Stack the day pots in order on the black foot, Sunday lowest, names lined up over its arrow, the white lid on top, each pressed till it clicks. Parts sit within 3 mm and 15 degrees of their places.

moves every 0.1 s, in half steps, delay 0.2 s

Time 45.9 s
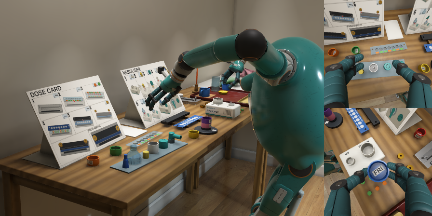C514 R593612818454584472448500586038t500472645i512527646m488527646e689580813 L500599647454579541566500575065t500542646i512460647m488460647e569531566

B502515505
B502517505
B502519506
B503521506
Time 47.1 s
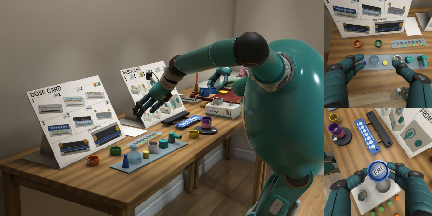C514 R572612790455584470443500582038t500472645i512527646m488527646e670580792 L490599614452579538562500579065t500542646i512460647m488460647e563531538

B504536511
B504537511
B505538511
B505538512
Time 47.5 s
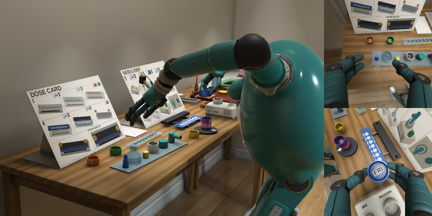C514 R561612774457584468441500580038t500472645i512527646m488527646e659580780 L485599595450579536559500581065t500542646i512460647m488460647e561531523

B505539513
B504540513
B504540512
R500498500501500502500 B505540512
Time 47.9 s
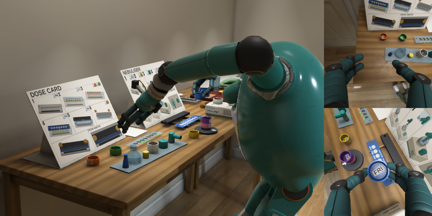C514 R551612758458584467438500578038t500472645i512527646m488527646e647580766 L481599578449579535556500583065t500542646i512460647m488460647e559531505

B505540512
B505540513
B505540513
R502500499 B505540512
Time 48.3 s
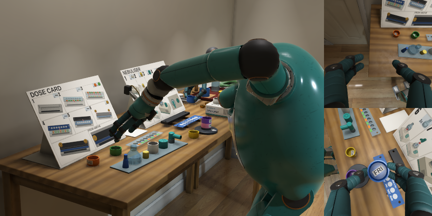C514 R539612737458584465435499576038t500472645i512527646m488527646e636580751 L476599554448579532553500585065t500542646i512460647m488460647e558531487

B504540512
B504539512
B504538512
B505537512
